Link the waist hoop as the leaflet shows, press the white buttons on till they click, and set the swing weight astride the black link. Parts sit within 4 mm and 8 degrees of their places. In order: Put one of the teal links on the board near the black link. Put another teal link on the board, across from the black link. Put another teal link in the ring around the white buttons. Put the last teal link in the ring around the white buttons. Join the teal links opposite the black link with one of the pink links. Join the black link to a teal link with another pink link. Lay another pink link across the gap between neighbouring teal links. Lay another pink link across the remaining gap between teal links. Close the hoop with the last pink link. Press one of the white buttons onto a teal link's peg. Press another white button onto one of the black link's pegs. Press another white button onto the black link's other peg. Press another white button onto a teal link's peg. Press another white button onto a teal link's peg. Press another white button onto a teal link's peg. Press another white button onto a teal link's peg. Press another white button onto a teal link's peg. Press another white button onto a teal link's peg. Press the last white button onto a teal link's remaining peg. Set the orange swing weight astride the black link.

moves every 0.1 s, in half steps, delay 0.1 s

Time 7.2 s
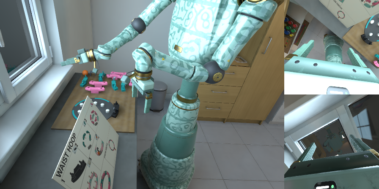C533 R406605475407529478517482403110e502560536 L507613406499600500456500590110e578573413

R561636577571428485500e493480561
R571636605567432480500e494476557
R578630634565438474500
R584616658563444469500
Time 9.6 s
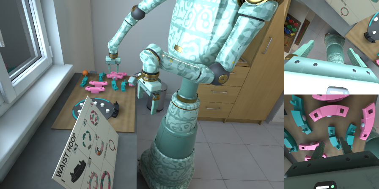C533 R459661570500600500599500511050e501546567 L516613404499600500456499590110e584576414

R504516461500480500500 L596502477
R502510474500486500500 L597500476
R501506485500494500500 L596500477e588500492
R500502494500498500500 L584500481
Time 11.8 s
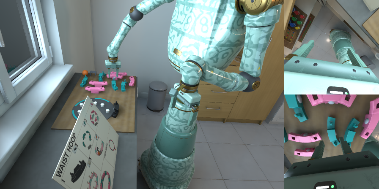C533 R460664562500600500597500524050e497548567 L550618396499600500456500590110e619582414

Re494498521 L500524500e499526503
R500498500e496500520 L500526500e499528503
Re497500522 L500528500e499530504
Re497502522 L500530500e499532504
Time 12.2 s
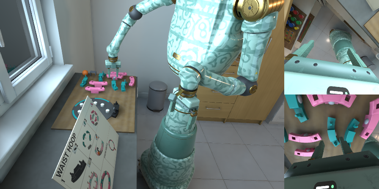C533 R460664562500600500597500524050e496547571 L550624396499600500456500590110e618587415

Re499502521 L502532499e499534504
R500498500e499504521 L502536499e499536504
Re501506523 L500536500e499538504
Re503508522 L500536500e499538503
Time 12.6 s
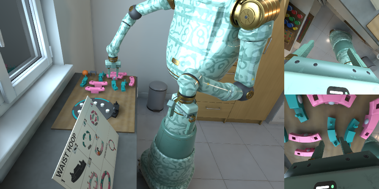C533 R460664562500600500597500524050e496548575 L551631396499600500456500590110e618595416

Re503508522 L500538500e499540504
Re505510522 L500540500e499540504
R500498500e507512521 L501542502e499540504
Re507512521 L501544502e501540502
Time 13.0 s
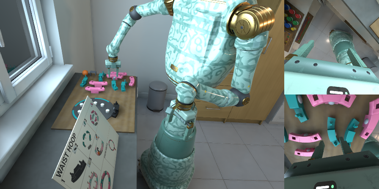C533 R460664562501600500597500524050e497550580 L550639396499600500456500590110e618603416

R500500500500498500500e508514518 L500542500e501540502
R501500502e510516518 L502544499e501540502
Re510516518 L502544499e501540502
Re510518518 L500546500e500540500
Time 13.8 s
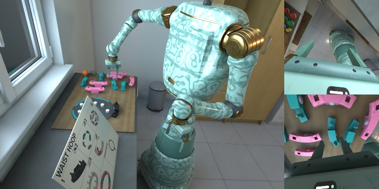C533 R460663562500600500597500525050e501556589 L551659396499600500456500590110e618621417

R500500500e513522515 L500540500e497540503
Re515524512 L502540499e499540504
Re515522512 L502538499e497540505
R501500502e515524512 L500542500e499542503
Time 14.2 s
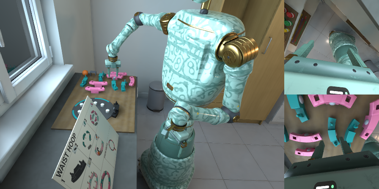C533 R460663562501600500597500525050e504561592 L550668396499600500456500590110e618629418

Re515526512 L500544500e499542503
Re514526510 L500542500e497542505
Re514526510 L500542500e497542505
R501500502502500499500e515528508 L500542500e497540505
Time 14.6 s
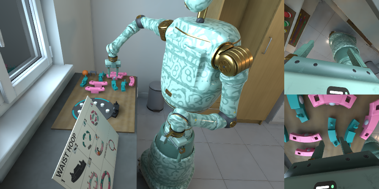C533 R460663562500600499597500524050e508566595 L551677396499600500456500590110e618639419

Re515528508 L500542500e499540504
R500500500500500500500e515528508 L500540500e497540505
Re515528506 L500540500e497540505
Re515530506 L502540499e497540505
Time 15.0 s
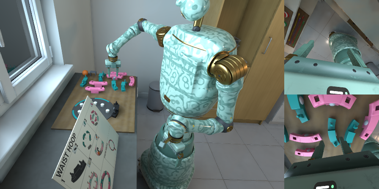C533 R460663562500600500597500524050e511572596 L550686396499600500456500590110e617647420

Re514530504 L502538499e497540505
R500500500e514530504 L500538500e496540508
Re511530503 L501536502e494540508
Re511528503 L501534502e494538508
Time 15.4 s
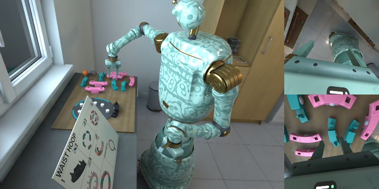C533 R460663562500600500597500524050e514578598 L551695396499600500456500590110e617656421

Re511526501 L500534500e496534508
Re508522499 L500532500e497528505
Re506520500 L502528499e499526503
R501502502e506520500 L502526499e499524503
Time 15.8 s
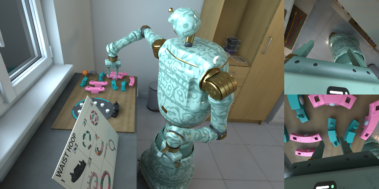C533 R460663562500600500597500524050e517584598 L550702396499600500456500590110e616664423

Re506518498 L500526500e497522505
Re504516499 L500524500e497520505
Re504514499 L500520500e497518505
Re504514499 L500518500e497516505
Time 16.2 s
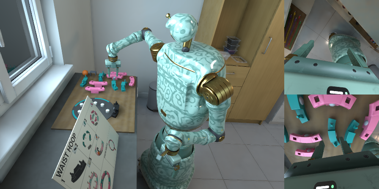C533 R460664562500600500597500524050e519588598 L550708396499600500456500590110e616669424

Re504512499 L500516500e497514505
L500514500e497512505
L500512500e497510505
L500510500e498508507
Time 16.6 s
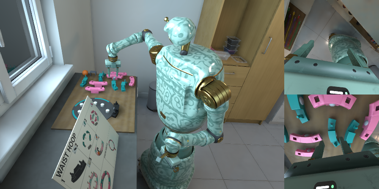C533 R460664562501600500597500524050e519590598 L550711396499600500456500590110e615672425

R500502500 L502506499e498506507
L502504499e498504507
hold
hold
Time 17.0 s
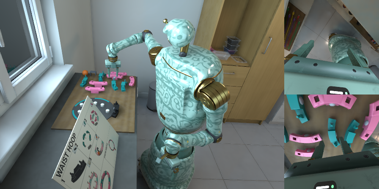C533 R460664562501600500597499524050e520592597 L551713396499600500456500590110e615673427

L500500500
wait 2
R503510497
R506524492
R506544492
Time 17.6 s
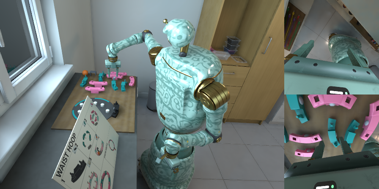C533 R460665562501600500597499524050e520592597 L550713396499600500456500590110e615673427

R504560494501502502500
R501554497
R502538499
R502522499
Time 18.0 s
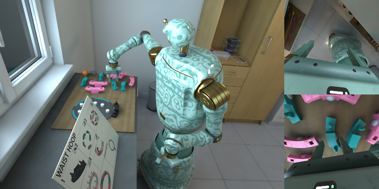C533 R461676561500600500597500523050e516593597 L550713396499600500456500590110e615673427

R502514499
R500506500
hold
hold
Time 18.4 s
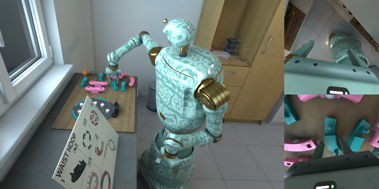C533 R461679561500600500597500523050e515594596 L550713396499600500456500590110e615673427

R500500500500500500460
R500500500500500500460
R500500500500500500460
hold
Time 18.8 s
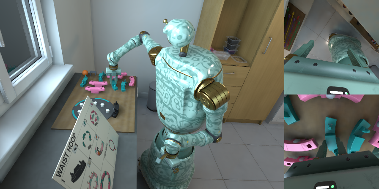C533 R461679561500600500597500524030e515594596 L550713396499600500456500590110e615673427

hold
R502498499
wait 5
R500488500
R500472500
R500448500e518496504
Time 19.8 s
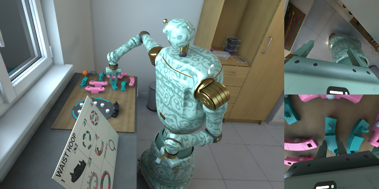C533 R461678561500600500597500523030e515593597 L550713396499600500456500590110e615673427

R501428496500498500500e520494504
R499418471500486500500e504496501
R494426439500474500500
R491454408502462499500
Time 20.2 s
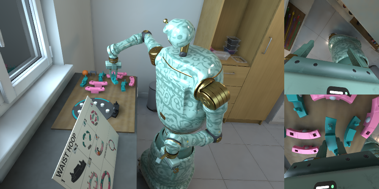C533 R461662556499600500595501530030e519592597 L551713396499600500456500590110e615673427

R490484387501454497500
R488498380499452498500
R488500380498452501500
R490498379498452501500
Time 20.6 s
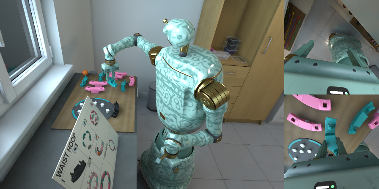C533 R458659532500600501580499560030e502598592 L550713396499600500456500590110e615673427

R489498377500452500500
R490500379500452500500
R490500379498452501500e415532408
R490498379498452501500
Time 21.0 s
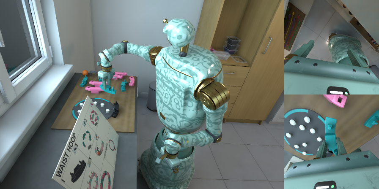C533 R455659506501600501553499585030e480609576 L550713396499600500456500590110e615673427

R490496381499452503500
R490498379498452501500
R490500379498452501500
R488500382498452501500
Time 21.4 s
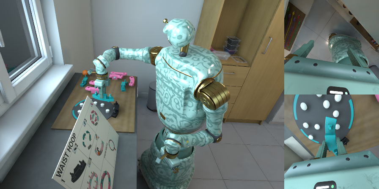C533 R453659480501600501519499598030e465613553 L550713396499600500456500590110e615673427

R488500382498452501500e476520382
R488504382498452501500e486524380
R490514392499456503500e498528391
R493534427499466503500
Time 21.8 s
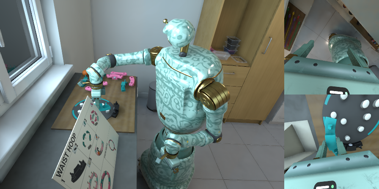C533 R450660454501600501483499599030e459617527 L550713396499600500456500590110e615673427

R496552463498478501500
R498546488498490501500
R497532499
R499518503
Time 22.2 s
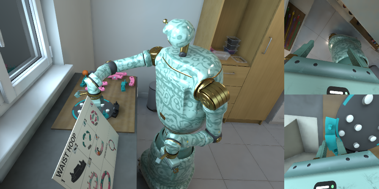C533 R449669446500600500469500595030e461625515 L550713396499600500456500590110e615673427

R501510502
R501504502
hold
hold
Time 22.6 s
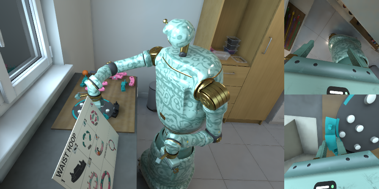C533 R449671446500600500469500595030e462627516 L550713396499600500456500590110e615673427

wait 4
R500506500
R502514499500498500500
R501522497
R501524497
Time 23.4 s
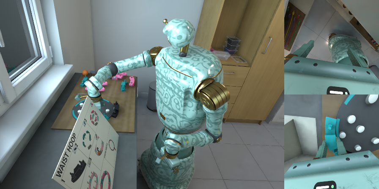C533 R449673446500600500469500595030e462628516 L550713396499600500456500590110e615673427

R502528499
R500526500
R500518500
R501510502
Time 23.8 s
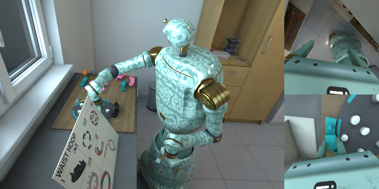C533 R449679446500600501469500595030e463631515 L550713396499600500456500590110e615673427

R501506502
R499504503
hold
hold
R499506503500500500511
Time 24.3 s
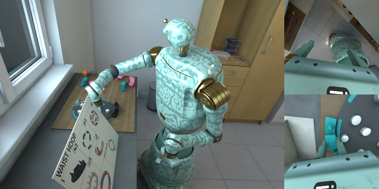C533 R449680446500600500468500595030e464632515 L551713396499600500456500590110e615673427

hold
R501504502
hold
hold
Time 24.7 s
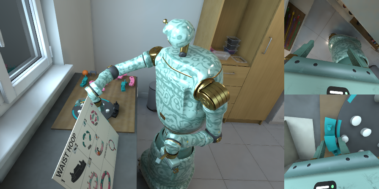C533 R449681446500600500469500595041e464633516 L550713396499600500456500590110e615673427

hold
R500484500e499498498
R501466502500500500509
R502442506500498500500
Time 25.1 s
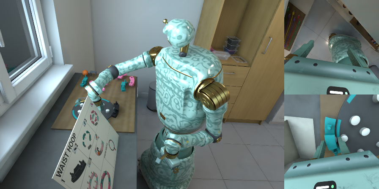C533 R449678446500600500469500595044e464633516 L550713396499600500456500590110e615673427

R504426518500492500500
R512438555500482500500
R521460594500474500500
R526480618500468500500e510496613
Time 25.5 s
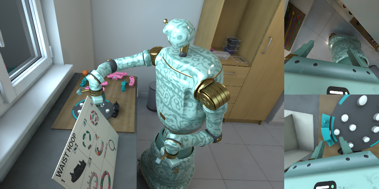C533 R451666454499600500460500592050e461624522 L550713396499600500456500590110e615673427

R528494623502464499500e524504616
R529500621502464499500e534500615
R529500621501464497500e543494618
R529502625501464497500e556490618
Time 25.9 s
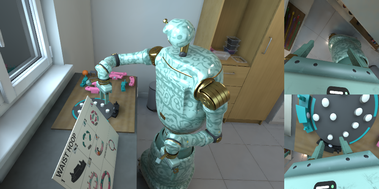C533 R457664480499600499438500578050e465624547 L550713396499600500456500590110e615673427

R528502623502464499500
R530500623502464499500
R530500623504464499500
R530502623502466499500
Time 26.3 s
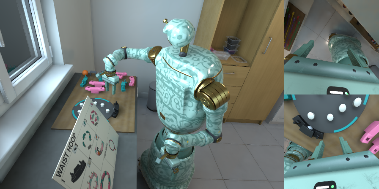C533 R463664507499600499419500559050e480619573 L550713396499600500456500590110e615673427

R530500623502464499500
R531498620502464499500e608352559
R535498619502464499500e613364536
R539498618500464500500e618392520
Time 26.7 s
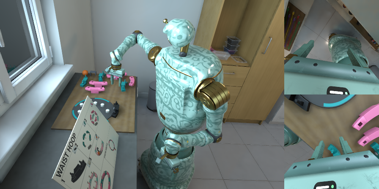C533 R470664533500600500406499535050e502593591 L551713396499600500456500590110e615673427

R544500614499464498500e615420511
R539508592499472498500e590454504
R532518572500480500500
R520524542502488499500
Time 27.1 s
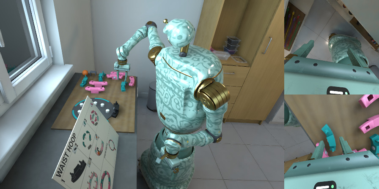C533 R478665555500600499401500513050e525575594 L551713396499600500456500590110e615673427

R510520518502494499500
R502516506
R500510500
hold
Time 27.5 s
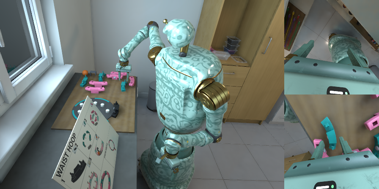C533 R480670559500600500400500509050e529574594 L550713396499600500456500590110e615673427

hold
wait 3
R498506501
R498516501
R498528501
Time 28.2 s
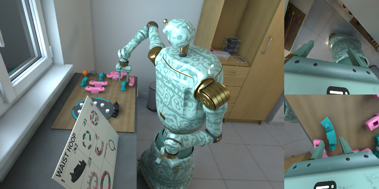C533 R480670559500600500400500509050e528575595 L551713396499600500456500590110e615673427

R500534500
R500530500
R500522500
R500514500
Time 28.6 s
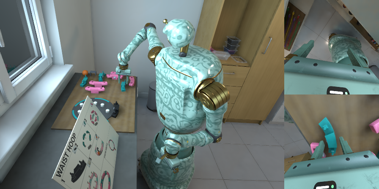C533 R480677559500600500400500509050e524578595 L550713396499600500456500590110e615673427

R500508500
hold
hold
R502498499500500500460
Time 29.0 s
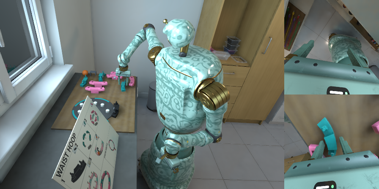C533 R480679559500600500400500509050e522579595 L550713396499600500456500590110e615673427

R502498499500500500460
R500500500500500500460
R500500500
hold
hold
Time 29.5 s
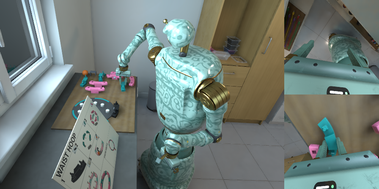C533 R480679559500600500400500509030e522579595 L550713396499600500456500590110e615673427

R500486500e511498503
R500470500
R500444500
R496422495500498500500
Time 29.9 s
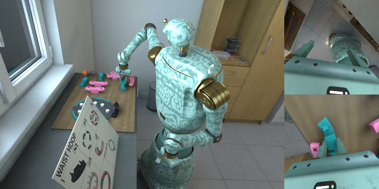C533 R480675559500600500400500509030e525578595 L550713396499600500456500590110e615673427

R479418469500494500500
R459432440500488500500e463508497
R439460417500482500500
R428486402498480501500
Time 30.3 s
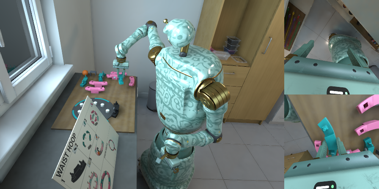C533 R474659551500600501400500502030e525574594 L551713396499600500456500590110e615673427

R423500395498480501500
R423500395498480501500
R425498394498480501500
R426498396499480503500e390652416
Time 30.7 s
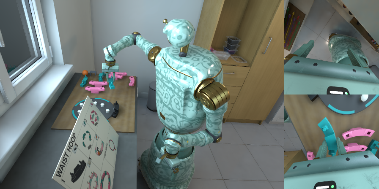C533 R457658529501600500401501487030e499595590 L550713396499600500456500590110e615673427

R423500395501480502500e398614397
R425498394501480504500
R427498394501478504500
R426498396501478502500
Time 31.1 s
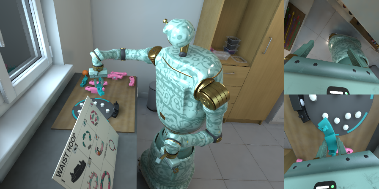C533 R441659506501600500404501472030e477621570 L550713396499600500456500590110e615673426

R423498395499480503500
R426498396499480503500
R428498397499480503500
R426498398499480504500
